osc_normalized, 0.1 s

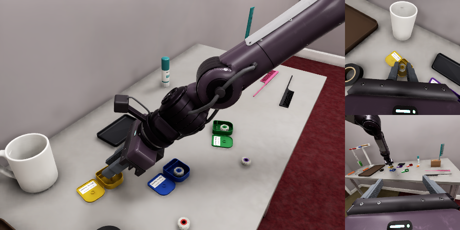R 327 -64 218, 39 91 -13, 91 -41 -12, 110. L 423 668 42, 18 67 -72, 96 -27 0, 21. Camera -5 635 477, 79 -17 -59, -20 -98 1

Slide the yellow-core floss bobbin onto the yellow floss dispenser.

[0.000, 0.000, 0.000, 0.000, 0.000, 0.000, -1.00, -0.004, -0.002, -0.014, 0.000, 0.000, 0.000, 0.67]
